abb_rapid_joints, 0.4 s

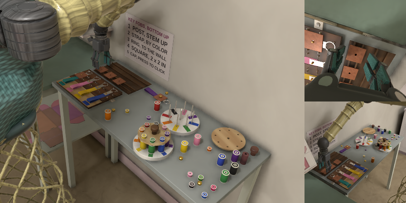R joints 93 -8 47 69 112 52 -12, 750 223 53, -1 -1 -100, 99 -16 -1, 65. Torso joints 845. Base. Camera -363 -900 905, 68 46 -57, 60 -79 7
MoveAbsJ [92.8,-8.3,47.0,69.3,112.0,51.8,-12.2], vmax, fine, tool0;
g_MoveTo 64.7;
Set_torso [845.2];
Set_base [0.0,0.0,0.0];

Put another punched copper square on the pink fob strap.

MoveAbsJ [90.7,-8.8,46.4,67.5,111.2,51.1,-12.6], vmax, fine, tool0;
